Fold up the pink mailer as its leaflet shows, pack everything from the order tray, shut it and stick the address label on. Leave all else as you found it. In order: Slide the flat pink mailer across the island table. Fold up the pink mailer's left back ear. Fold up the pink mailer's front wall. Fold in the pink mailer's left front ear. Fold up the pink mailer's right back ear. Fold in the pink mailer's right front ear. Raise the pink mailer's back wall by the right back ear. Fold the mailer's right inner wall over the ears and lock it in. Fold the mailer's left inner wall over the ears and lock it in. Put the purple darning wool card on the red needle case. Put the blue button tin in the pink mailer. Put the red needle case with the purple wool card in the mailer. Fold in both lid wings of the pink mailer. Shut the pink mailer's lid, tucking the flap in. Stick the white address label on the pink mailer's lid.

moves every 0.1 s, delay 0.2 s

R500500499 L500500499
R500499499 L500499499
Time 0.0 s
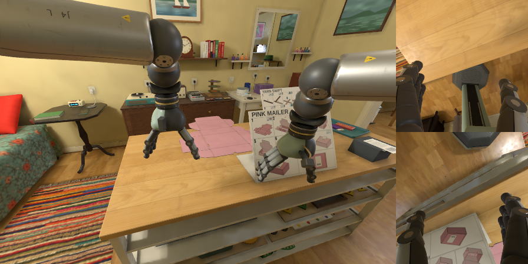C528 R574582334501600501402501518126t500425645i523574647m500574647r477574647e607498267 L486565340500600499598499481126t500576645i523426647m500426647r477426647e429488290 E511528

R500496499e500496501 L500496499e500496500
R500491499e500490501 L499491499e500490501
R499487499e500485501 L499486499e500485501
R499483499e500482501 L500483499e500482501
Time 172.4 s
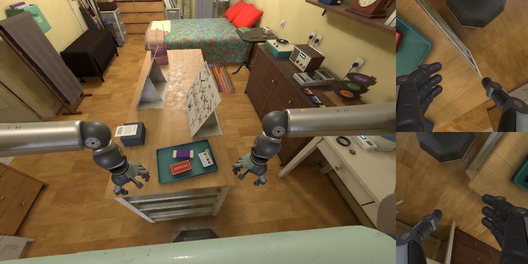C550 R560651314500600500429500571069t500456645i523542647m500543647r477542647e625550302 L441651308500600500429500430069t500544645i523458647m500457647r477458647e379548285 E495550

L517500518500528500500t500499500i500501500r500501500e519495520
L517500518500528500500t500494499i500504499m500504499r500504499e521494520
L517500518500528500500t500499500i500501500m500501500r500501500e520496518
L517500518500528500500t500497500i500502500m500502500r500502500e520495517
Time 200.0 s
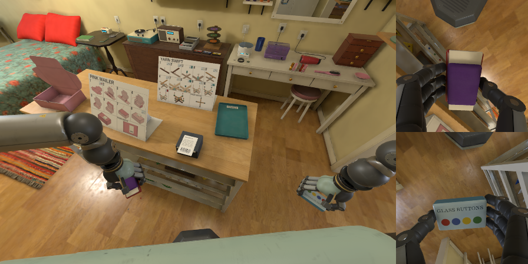C550 R621651292500600500429500570080t500449645i523546646m500547646r477547646e651552231 L439640303500600500413500450052t500536645i523466647m500466646r477465646e376543280 E495550

B512550491
B512554490
B513556489
B514559489
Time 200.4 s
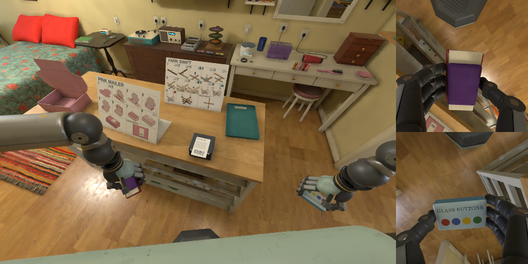C550 R621651292500600500429500570080t500449645i523546646m500547646r477547646e651552231 L439640303500600500413500450052t500536645i523466647m500466646r477465646e376543280 E495550

B514560489
B514562488
B515565487
B515566488
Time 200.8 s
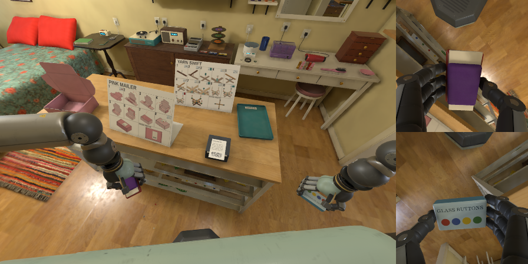C550 R621651292500600500429500570080t500449645i523546646m500547646r477547646e651552231 L439640303500600500413500450052t500536645i523466647m500466646r477465646e376543280 E495550

B516568488
B516568487
B517571487
B517571487
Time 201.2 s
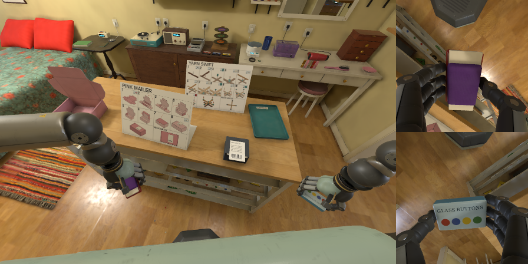C550 R621651292500600500429500570080t500449645i523546646m500547646r477547646e651552231 L439640303500600500413500450052t500536645i523466647m500466646r477465646e376543280 E495550

B517571487
B517571486
B517571486
B517573486
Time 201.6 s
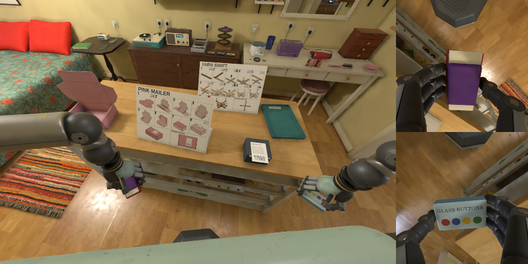C550 R621651292500600500429500571080t500449645i523546646m500547646r477547646e651552231 L439640303500600500413500450052t500536645i523466647m500466646r477465646e376543280 E495550

B517573487
B517572487
B517573486
B516572486
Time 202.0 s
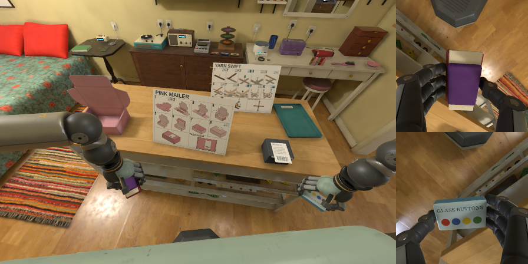C550 R621651292500600500429500570080t500449645i523546646m500547646r477547646e651552231 L439640303500600500413500450052t500536645i523466647m500466646r477465646e376543280 E495550

B516570487
B517570487
B517570487
B516568489
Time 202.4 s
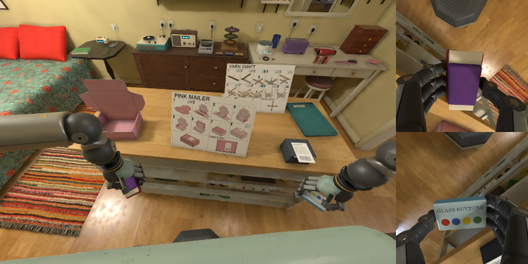C550 R621651292500600500429500571080t500449645i523546646m500547646r477547646e651552231 L439640303500600500413500450052t500536645i523466647m500466646r477465646e376543280 E495550

B517566491
B517565488
B515562487
B513560488
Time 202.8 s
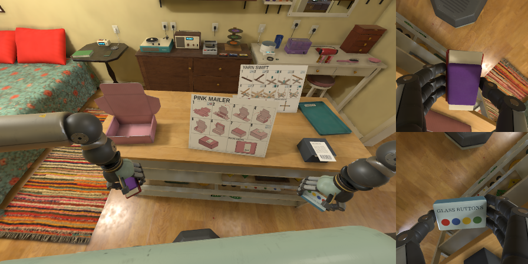C550 R621651292500600500429500570080t500449645i523546646m500547646r477547646e651552232 L439640303500600500413500450052t500536645i523466647m500466646r477465646e376543281 E495550

B512558488
B512556489
B512554490
B511551491
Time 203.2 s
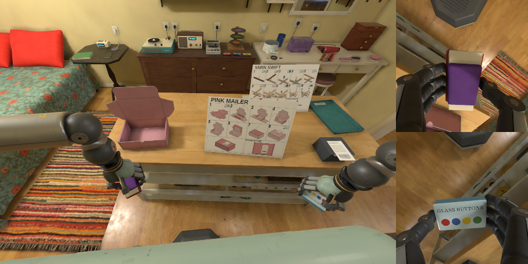C550 R621651292500600500429500571080t500449645i523546646m500547646r477547646e651552232 L439640303500600500413500450052t500536645i523466647m500466646r477465646e376543281 E495550

B511547491
B510544491
B510542492
B509539493
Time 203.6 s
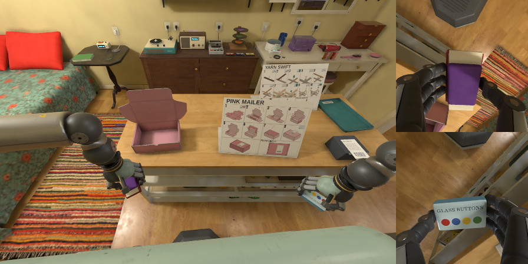C550 R621651292500600500429500571080t500449645i523546646m500547646r477547646e651552231 L440640303500600500413500450052t500536645i523466647m500466646r477465646e376543280 E495550

B508536493
B507533493
B507529495
Rt500516500i500492500r500492500 B506525496
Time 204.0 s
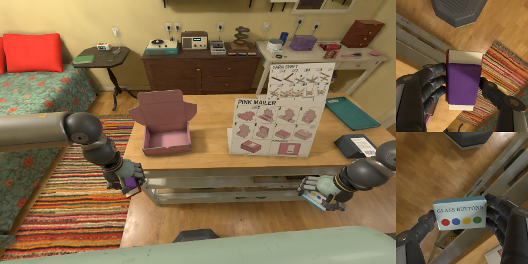C551 R621651292500600500429500570080t500449645i523546646m500547646r477547646e651552231 L439640303500600500413500450052t500536645i523466647m500466646r477465646e376543280 E495550

B505522496
B504519496
B503515497
B502511498
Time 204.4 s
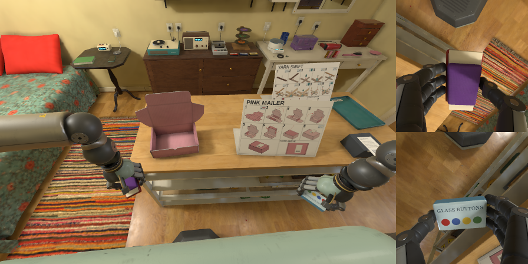C551 R621651292500600500429500571080t500449645i523546647m500547646r477547646e651552231 L439640303500600500413500450052t500536645i523466647m500466646r477465646e376543280 E495550

B502507499
hold
hold
hold
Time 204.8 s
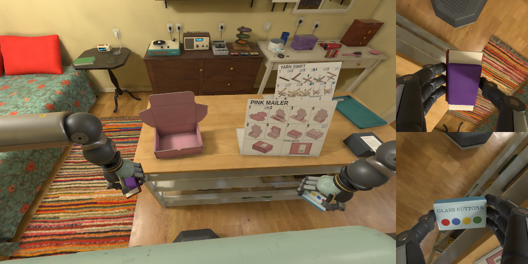C550 R621651292500600500429500571080t500449645i523546647m500547646r477547646e651552231 L439640303500600500413500450052t500536645i523466647m500466646r477465646e376543280 E495550

hold
hold
hold
hold
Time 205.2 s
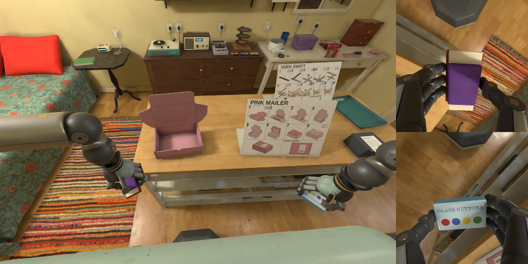C550 R621651292500600500429500570080t500449645i523546647m500547646r477547646e650552231 L439640303500600500413500450052t500536645i523466647m500466646r477465646e375543280 E495550

hold
B504504498
B514514495
B525525492
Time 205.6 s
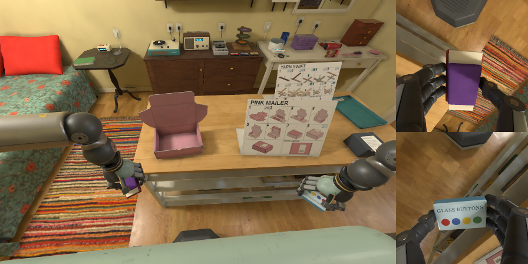C550 R621651292500600500429500570080t500449645i523546647m500547646r477547646e651552231 L439640303500600500413500450052t500536645i523466647m500466646r477465646e376543280 E495550

B531530490
B530530490
B522522492
B510510496
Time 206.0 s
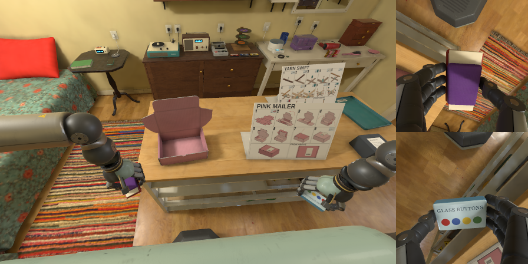C551 R621651292500600500429500570080t500449645i523546647m500547646r477547646e653552230 L439640303500600500413500450052t500536645i523466647m500466646r477465646e378543278 E495550

hold
hold
hold
hold
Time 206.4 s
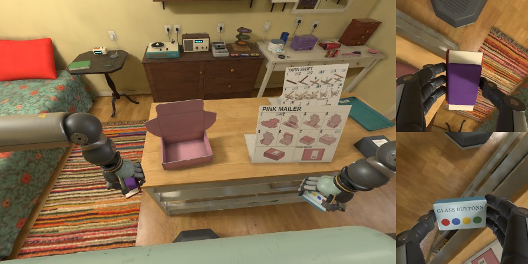C550 R621651291500600500429500571080t500449645i523546647m500547646r477547646e650552231 L439640303500600500413500450052t500536645i523466647m500466646r477465646e375543280 E495550

hold
hold
hold
hold
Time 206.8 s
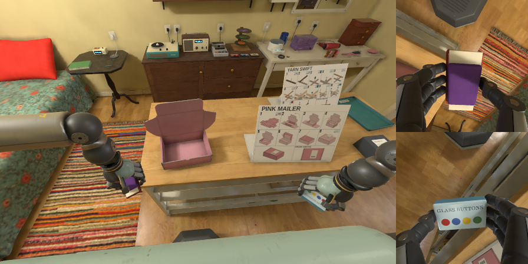C551 R621651292500600500429500571080t500449645i523546647m500547646r477547646e651552231 L439640303500600500413500450052t500536645i523466647m500466646r477465646e376543280 E495550

hold
R480499509501496500500
R461497519501492500500
R453497523501490501500
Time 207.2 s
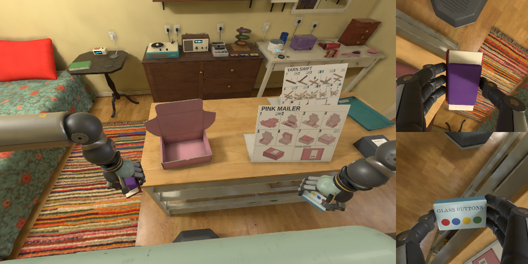C550 R620651292500600500429500570080t500449645i523546647m500547646r477547646e651552231 L439640303500600500413500450052t500536645i523466647m500466646r477465646e376543280 E495550

R454497523501490501500
R453497522502490501500
R454497521502490501500
R453496522501490501500
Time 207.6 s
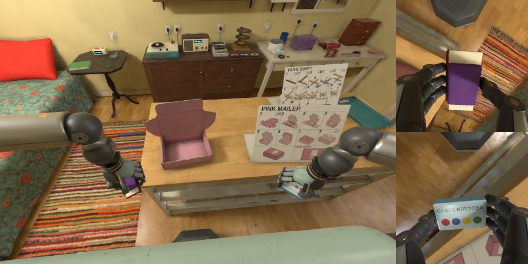C551 R600649302499600502419498559080t500449645i523546647m500547646r477547646e650552251 L439640303500600500413500450052t500536645i523466647m500466646r477465646e376543280 E495550

R454496522501490501500e479495556
R454497523502490501500 Lt500485497m500506500
R455497522502490501500
R454497521501490501500
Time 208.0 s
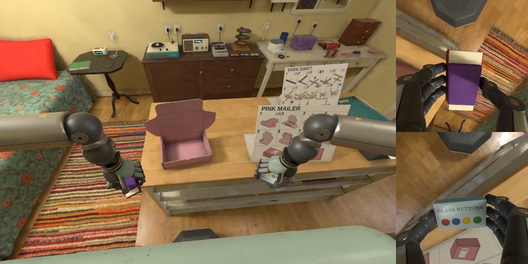C551 R580648312497600504411496546080t500449645i523546647m500547646r477547646e643551276 L439640303500600500413500450052t500536645i523466647m500466646r477465646e376543280 E495550

R455496522501490501500
R455496522502490502500e466496539
R454496522502490502500
R454496521502490501500
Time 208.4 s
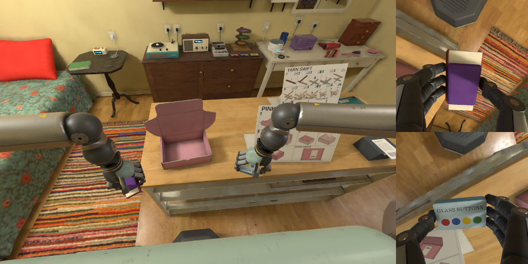C551 R560646323495600505405494531080t500449645i523546647m500547646r477547646e630550297 L439640303500600500413500450052t500535645i523466647m500465647r477465646e376543280 E495550

R454497522502490501500
R455497522501490501500
R455496522501491501500
R455497521502491501500e459497521
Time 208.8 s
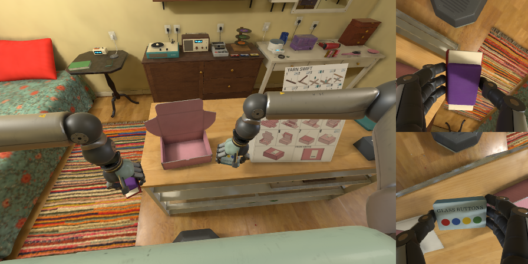C551 R537644334493600506401492514080t500449645i523546647m500547646r477547646e609549314 L439640303500600500413500450052t500535645i523466647m500465647r477465646e376543280 E495550

R454497521502490501500e458494519
R455496522502490501500
R454496522502490502500
R456497521502490502500
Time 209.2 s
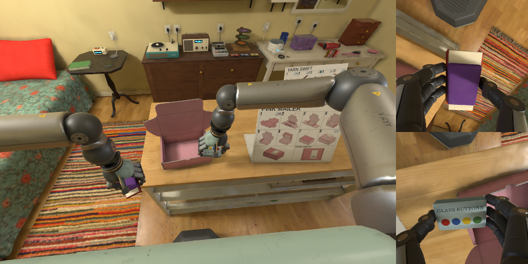C551 R519643343492599507400491501080t500449645i523546647m500547646r477547646e595548321 L439640303500600500413500450052t500535645i523466647m500465647r477465646e376543280 E495550

R456496521502490501500
R456497521502491501500
R458497520502491501500
R475498511
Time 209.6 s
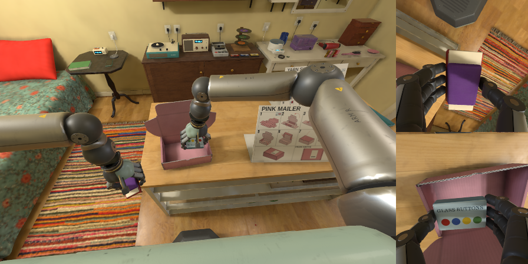C551 R499642353489599508402490486080t500449645i523546647m500547646r477547646e576547326 L439640303500600500413500450052t500535645i523466647m500465647r477465646e376543280 E495550

R492499503
R502500499500500501500
hold
hold
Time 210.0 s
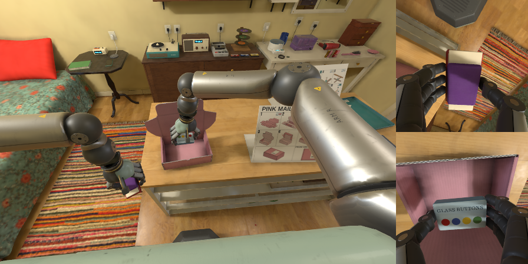C551 R490641358488599508403490480080t500449645i523546647m500547646r477547646e564547326 L439640303500600500413500450052t500535645i523466647m500465647r477465646e376543280 E495550

R500500499501500500500
hold
R500507500498500497500
R498519501493500491500e461503499
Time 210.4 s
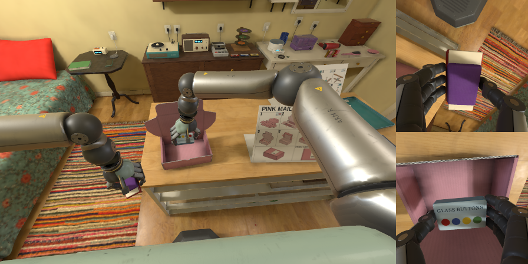C551 R490641358487599508403489479080t500449645i523546647m500547646r477547646e564547326 L439640303500600500413500450052t500535645i523466647m500465647r477465646e376543280 E495550

R495529500493500490500e452507496
R496535500496501493500e465516494
R499539499e480523496
R502540498e489526497
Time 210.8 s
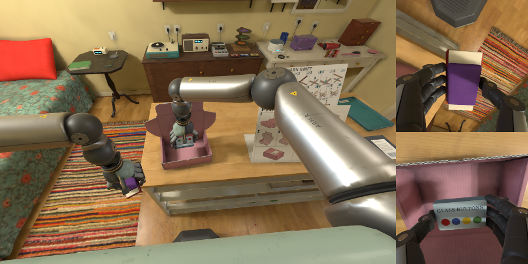C551 R489651358498600500402499480080t500449645i523546647m500547646r477547646e552550325 L440641303500600500413500450052t500535645i523466647m500465647r477465646e376544280 E495550

R501533499e491520497
R501526499
R500514500t500508501i500496500m500496500r500496500
Rt500499500i500500501m500500501r500500501
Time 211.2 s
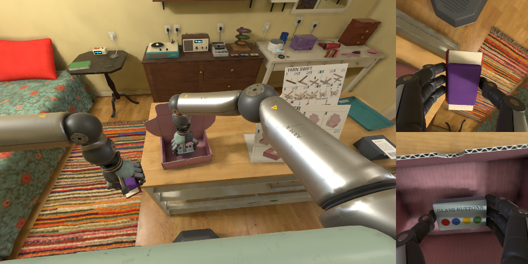C551 R489666358500600500402500480080t500449645i523546647m500547646r477547646e545559323 L439640303500600500413500450052t500535645i523466647m500465647r477465646e376543280 E495550

R501501499i500501500m500501500r500501500
R501500499500500500500i500501500m500501500r500501500
Rt500499500
Ri500501500m500501500r500501500
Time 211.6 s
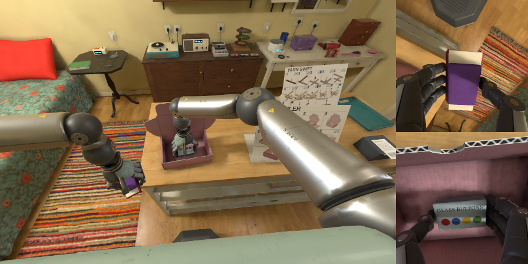C551 R489668358500600500402500480083t500447645i523547647m500548647r477548647e544561323 L439640303500600500413500450052t500535645i523466647m500465647r477465646e376543280 E495550

Rt500495500i500505500m500505500r500505500
Rt500493500i500508500m500508500r500507500
Rt500496500
hold
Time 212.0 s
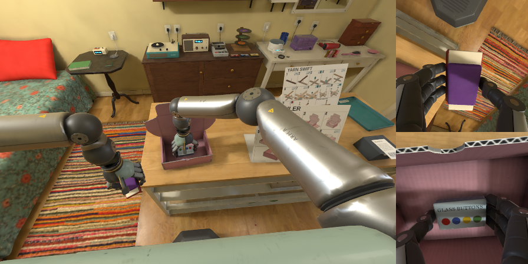C551 R489668358500600500402500480088t500445645i523550647m500551647r477551647e544561323 L439640303500600500413500450052t500535645i523466647m500465647r477465646e376543280 E495550

Rm500501500
hold
hold
Rt500501500
Rt500501500
Rt500501500
Rt500499500
Rt500499500
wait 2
R501500499
R502500499
hold
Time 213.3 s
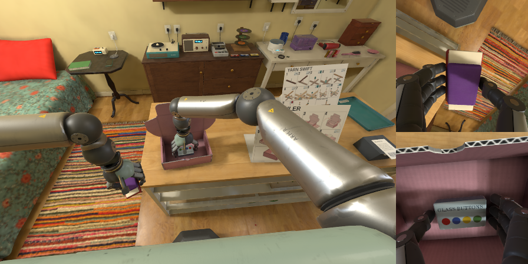C551 R489668358500600500402500480095t500442645i523556647m500556647r477555647e544561323 L439640303500600500413500450052t500535645i523466647m500465647r477465646e376543280 E495550

R501500499
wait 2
R501481499 L514499514501503500500e513489517
R501463498501500501500 L528499528502505499500e527487531
R504456495504499506500 L534498534503506499500e530491532
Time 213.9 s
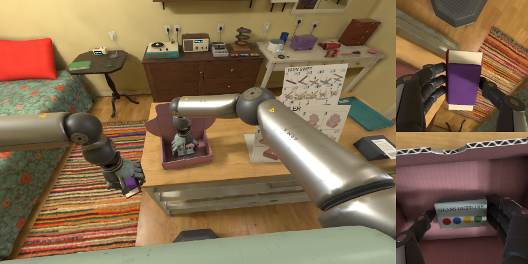C551 R489668358500600500402500480095t500442645i523556647m500556647r477555647e544561323 L439640303500600500413500450052t500535645i523466647m500465647r477465646e376543280 E495550

R508457490507499510500t500502500i500499500m500498500r500498500 L533498533503506499500
R514458490507499511500t500506500i500495500m500495500r500495500 L533497532503506499500
R523464492505499510500t500509500i500492500m500492500r500491500 L533498533503506499500i500507500m500507499r500507500
R535474498502500507500t500511500i500490500m500490500r500489500 L531499533503506499500
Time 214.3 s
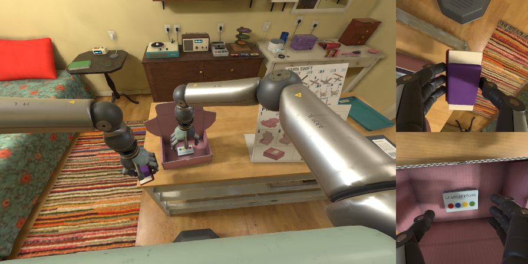C551 R490650356492600506402493479095t500442645i523556647m500555647r477555647e559550326 L452639317502600503409503458052t500535645i523466647m500465647r477465646e388539293 E495550

R545478504500500504500t500509500i500489500m500489500r500488500e551485491 L532499534503506498500
R549481505499499502500t500507500i500488500m500488500r500488500 L532498533503506499500
R549481505500499502500t500505500i500488500m500488500r500488500 L532498533503506499500
R549482505499500502500t500506500i500488500m500488500r500488500 L532498533503506499500e533498516
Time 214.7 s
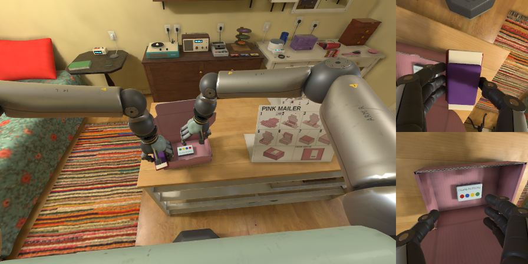C551 R504637355481598510404483479075t500452645i523545647m500545647r477544646e583543324 L466639332504600507406506466052t500535645i523466647m500465647r477465647e401539303 E495550

R549481505499500502500t500507500i500488500m500488500r500489500 L532498533503506499500e532498514
R548481505499499502500t500509500i500495500m500495500r500495500 L531498533503506498500e531500512
R548481505499500502500t500511500i500495500m500495500r500496500 L529499530503506498500
R548481506500500503500t500512500i500497500m500497500 L518499518
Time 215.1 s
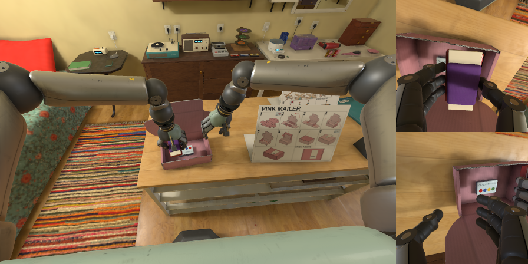C551 R526628358477597510405480478055t500458645i523532647m500531647r477530647e604539316 L481638347506599510403508476052t500535645i523466647m500465647r477465647e415539310 E495550

R545483505t500502500i500496500r500497500e529493477 L506499505
R527489502500500501500t500501500i500498500r500499500 L499500499501500500500
Rt500502500 L498500498
R499501499i500499500m500499500r500499500
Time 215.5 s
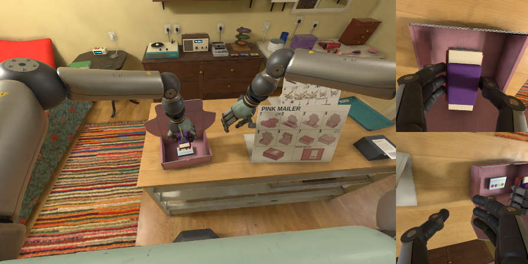C551 R546620361474596509406476478040t500469645i523527647m500527647r477526647e618536305 L489637356508599512402510481052t500535645i523466647m500465647r477465647e423539313 E495550

Rt500508498i500496499m500496499r500497499
Rt500503500i500501500m500500499r500501500
Ri500501500m500501500r500501500
hold
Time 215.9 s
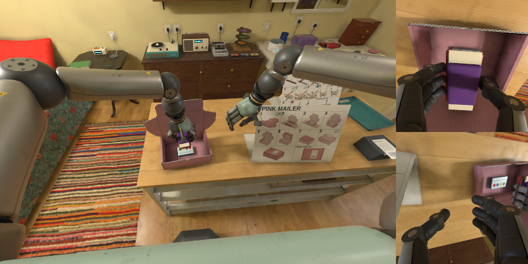C551 R549619361473596509406476478037t500470645i523525647m500525647r477525646e620535304 L489637356508599512402510481052t500535645i523466647m500465647r477465647e424539313 E495550

hold
R499500499
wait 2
L500515502495500503500
L501529504491500506500
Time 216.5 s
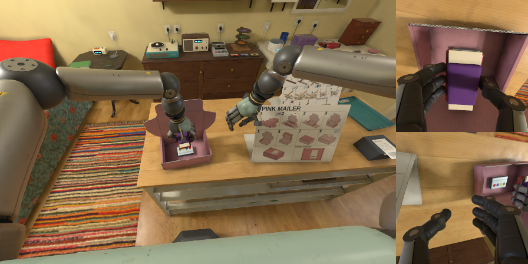C551 R549619361473596509406476478036t500472645i523525647m500526646r477526646e620535304 L489637356508599512402510481052t500535645i523466647m500465647r477465647e424539313 E495550

L502535503492500506500
R500501499 L501534502495500504500
L500533500
L499532499e511517502
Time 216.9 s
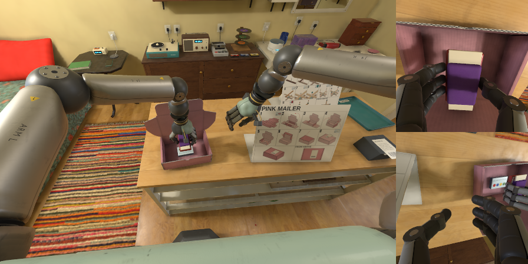C551 R549619361473596509406476478036t500472645i523525647m500526646r477526646e620535304 L489648357501600502402502480052t500535645i523466647m500465647r477465647e434545315 E495550

L499525499
L500515499t500490498i500505499m500506499r500506499
L499507499t500496500i500502500m500502500r500502500
Lt500501500i500499500m500499500r500499500
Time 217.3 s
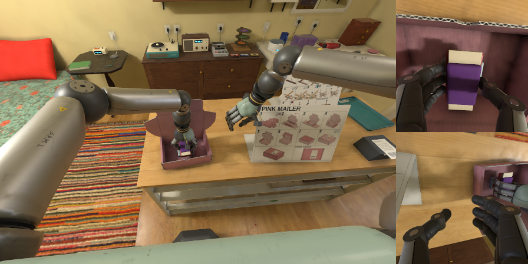C551 R549619361473596509406476478036t500472645i523525647m500526646r477526646e620536304 L489662357500600500402500481052t500535645i523466647m500465647r477465647e439554316 E495550

hold
L500500499i500499500m500499500r500499500
Lt500501500i500499500m500499500r500499500
Lt500502500i500497500m500497500r500497500
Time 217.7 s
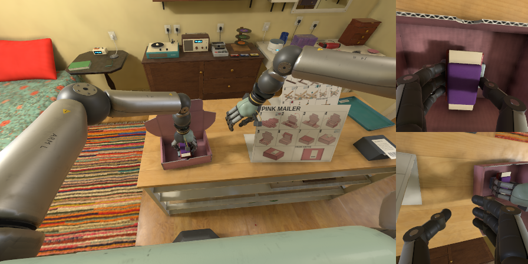C551 R549619361473596509406476478036t500472645i523525647m500526646r477526646e620535304 L489663357500600500402500480056t500537645i523464647m500464647r477463647e439554316 E495550

Lt500507500i500493500m500494500r500494500
Lt500507500
Lt500505500i500496500r500497500
Li500499500
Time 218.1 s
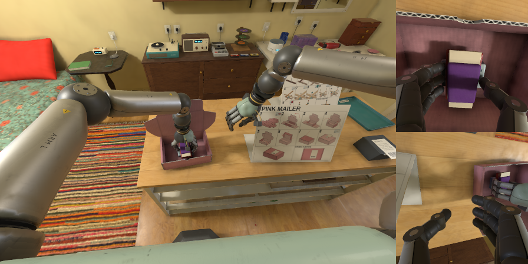C551 R549619361473596509406476478036t500472645i523525647m500526646r477526646e620535304 L489663357500600500402500480063t500541645i523460647m500460647r477460647e439554316 E495550

Li500500499
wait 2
R496498499503489499500 L500482496502500499500t500497500i500503500m500503500r500503500
R493495499507479498500 L500463493505500497500t500493500i500506500m500507500r500507500
R491493499509476498500 L498455489509500494500t500490500i500510500m500510500r500510500
